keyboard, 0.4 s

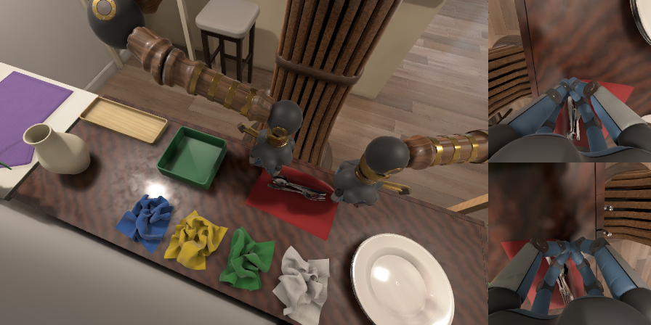R 92 697 366, -3 99 11, 96 0 27, 3, tips 0 -10 176, 10 0 176, 2 12 176, -12 -1 176. L 334 696 251, 10 99 5, 44 0 -90, 4, tips 0 9 182, 7 -2 182, 0 -14 179, -12 1 178. Base. Camera 745, 2 88 47, 100 -2 0

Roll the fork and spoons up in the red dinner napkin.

R> a5 r10 s10 i5 l2 x2 L> a4 r10 s11 i5 l2 x4
